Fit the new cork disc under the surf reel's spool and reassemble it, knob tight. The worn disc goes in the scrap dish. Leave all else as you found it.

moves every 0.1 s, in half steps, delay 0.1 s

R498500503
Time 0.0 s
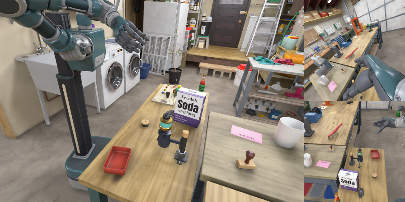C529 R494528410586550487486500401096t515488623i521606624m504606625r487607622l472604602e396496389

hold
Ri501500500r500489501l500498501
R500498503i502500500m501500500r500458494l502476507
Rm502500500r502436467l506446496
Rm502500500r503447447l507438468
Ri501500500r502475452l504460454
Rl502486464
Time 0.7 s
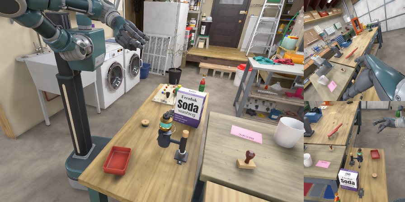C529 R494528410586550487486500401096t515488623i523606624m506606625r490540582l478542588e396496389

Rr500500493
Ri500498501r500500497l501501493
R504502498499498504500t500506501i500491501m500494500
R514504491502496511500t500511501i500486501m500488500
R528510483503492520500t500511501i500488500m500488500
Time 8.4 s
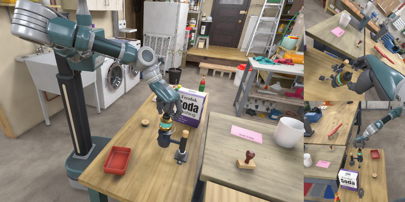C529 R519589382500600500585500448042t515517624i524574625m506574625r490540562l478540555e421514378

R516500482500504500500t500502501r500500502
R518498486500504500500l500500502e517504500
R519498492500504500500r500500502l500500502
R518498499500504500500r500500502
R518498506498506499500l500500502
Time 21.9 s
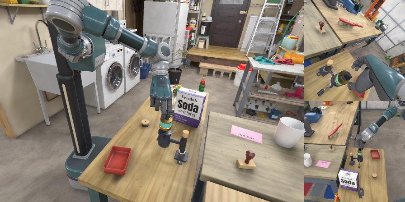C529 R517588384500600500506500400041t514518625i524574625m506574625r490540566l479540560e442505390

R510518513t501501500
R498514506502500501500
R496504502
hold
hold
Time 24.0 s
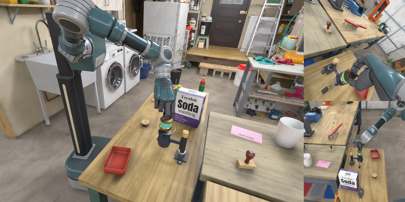C529 R518591386500600500520500402024t515527624i523566625m506566625r490540561l479540555e441506389

R499498502498432499500r500500497l500500498e440526460
R498498503498426499500l500500498
R499498502498426499500t500512497i500495499m500494498r500501497l500500498
R500498503498426499500t500514497i500494499m500493498l500500498
R498498503498426499500t500514496l500501498
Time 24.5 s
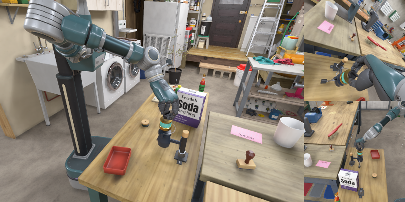C529 R518591386499600500577500436023t514527624i524566625m506566625r490541557l479541552e425514379

R498498503498426499500t501514496r500501499
R499496502498428499500m499492497
R499494502500444497500r499501499
R499492502501464498500
R499496502500484500500
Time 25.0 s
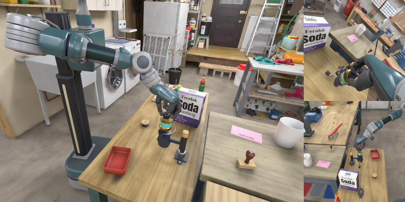C529 R518591386500600500599500486023t514528624i524566625m506566625r490542556l478542551e415522374

hold
hold
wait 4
R496498502
hold
hold
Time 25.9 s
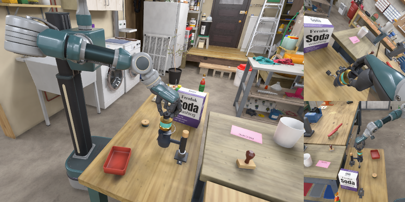C529 R518591386500600500599500488023t514528624i524566625m506566625r490542556l478542551e415523374

hold
R498488503
R498474503
R495456504e488502499
R487446508e484504498
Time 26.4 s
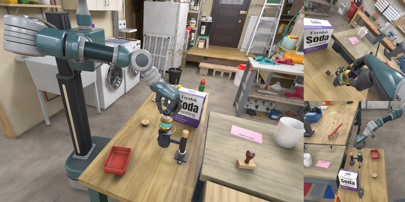C529 R518586386500600500599500488023t514528624i524566625m506566625r490542556l478542551e413522374

R462460517500504500500e462524491
R438486526499508502500
R435510526499510502500
R443524522500510500500
R449532524502510501500
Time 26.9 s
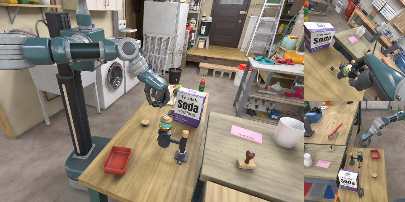C529 R505583392501600500598499481023t514528624i524566625m506566625r490542556l478542551e402540370

R450544527500510503500e490684507
R444568525499514502500e475654526
R442588521499516502500e457628538
R450598517499518502500
R461604516499516502500
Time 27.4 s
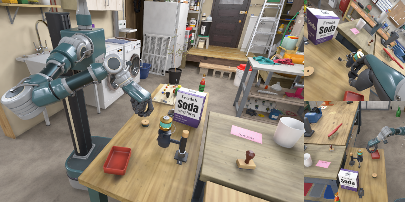C529 R491602398500600500595500469023t514528624i524566625m506566625r490542556l478542551e394579377

R469606514499514502500
R474606511499514502500
R478600509500512500500e462550541
R482588507500508500500e468544539
R491570506
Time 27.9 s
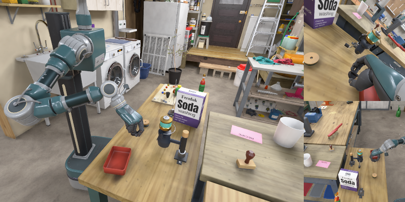C529 R485629400500600500591500458023t514528624i524566625m506566625r490542556l478542551e383594387

R496550505500502500500
R498532503
R499518502
hold
R499504502
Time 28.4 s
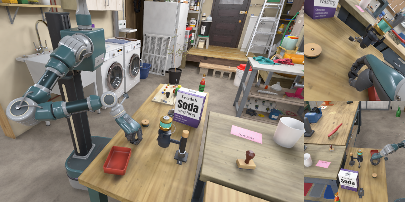C529 R484637401500600500590500457022t514528624i524566625m506566625r490542556l478542551e382596390

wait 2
Rt501507498i499497499m500495498
Rt500501500i500499500m500499500
Rt500499500i500501500m500501500
R500502500t500498500i500502500m500502500
R499490502t500498500i500502500m500502500
R499474502t500497500i500503500m500503500
R500446503t500492500i500508500m500508500r500499502l500499502e508486486
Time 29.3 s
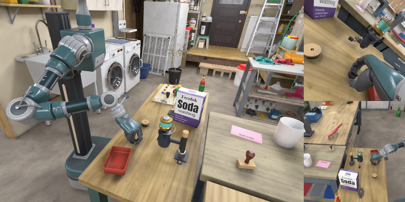C529 R484635401500600500590500457028t514525624i524569625m506569625r490542556l478542551e382595389

R502426504t500487500i500513500m500513500r500498506l501497503e514482481
R506412502501506498500t501483500i500517500m500517500l501498505e524478478
R511408498505514496500t501481500i500518500m501518500l500499503e532478477
R518412493512522494500t501485500i500513500m501514500r500500502l500500502e538484479
R522420491516528492500r500500502l500500502e542488481
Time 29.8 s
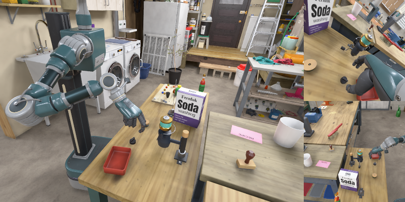C529 R487613400503600505586500448073t515503624i524591625m506591625r490540562l478539556e389590383

R526430489516530489500m500503500e542490484
R527440490514530488500r500500502e540492487
R524448491514532488500r500500502l501500502e537492490
R524450491512532487500r500500502e535496494
R527452490512532487500
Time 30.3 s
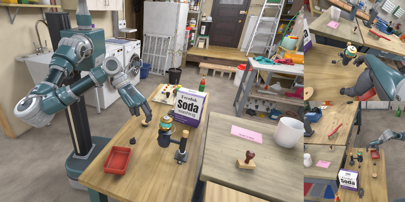C529 R494596397517597515567500426079t515499624i524593625m506594625r490540565l479539559e401587380

R527454490511532486500l500500501
R527456490509532484500e525468484
R529458492509532484500e524460481
R532458491508530483500e523454480
R534462491509532482500e523452482
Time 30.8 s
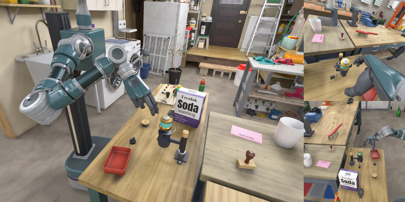C529 R503585393535592516542500409079t515499624i524593625m506594625r490540566l478539559e409578375

R536466489506532482500e530468490
R538472489506532482500e538490499
R542486487504532481500e541506506
R542502487503530482500e540504507
R534530491502522487500e515506504
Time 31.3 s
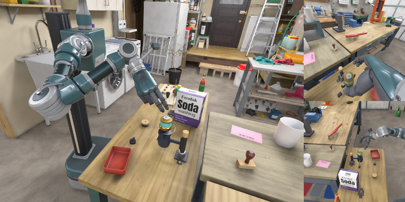C529 R515579389554584507513500401079t515499624i524593625m506594625r490540566l478539559e420575375

R521552496500514490500e496514505
R507550498499508494500e489514504
R502536501e489508502
R499518502
R498504503
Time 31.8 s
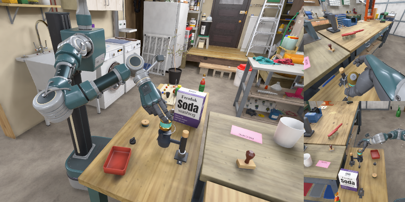C529 R519590388558581503506500400079t515499624i524593625m506594625r490540566l478539559e419578376

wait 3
R499498502
hold
hold
R500496503
hold
R499498502
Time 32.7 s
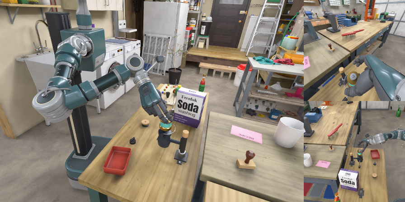C529 R519590388558581503506500400079t515499624i524593625m506594625r490540566l478539559e419578376

hold
R499504502t500507500i500495500m500495500
R499512502
R497524500t500507500i500495500m500495500
R496536499t500507500i500495500m500495500
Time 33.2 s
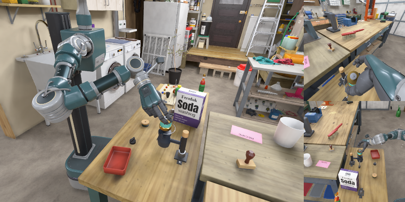C529 R519593387558581503506500400069t515505624i524589625m506589625r490540566l478539559e418578376

R496536502t500506500i500495500m500495500
R498528503t500506500i500495500m500495500
R498518503t500505500i500495500m500495500
Rt500505500i500495500m500495500
Ri500495500m500495500
